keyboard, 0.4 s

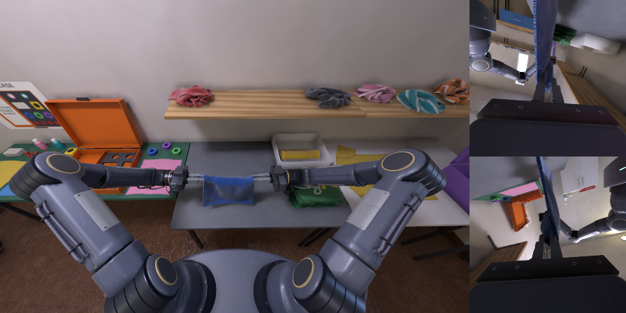R 88 566 381, -100 6 0, -1 -17 -99, 9. L -137 567 381, 100 6 1, -2 17 99, 10. Base. Head 0 48. Camera 773, 0 74 67, 100 0 0

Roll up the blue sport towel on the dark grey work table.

R> f2 w9 k17 e1 x4 L> f2 w9 k17 q1 x4
